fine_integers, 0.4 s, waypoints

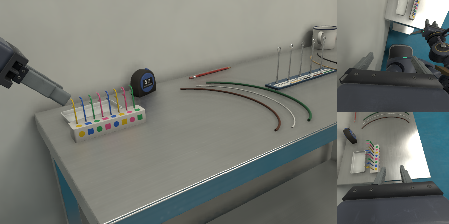R 456 -29 934, 70 -11 -71, -16 -99 0, 40. L 288 194 1176, 17 0 -99, 0 -100 0, 110. Camera 290 -514 1089, 58 72 -39, 76 -65 -6
45615,-2863,93390,28394,-2357,11755,3990,28843,19422,117635,31299,-14,2701,11000

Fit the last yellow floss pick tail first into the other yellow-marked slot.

done
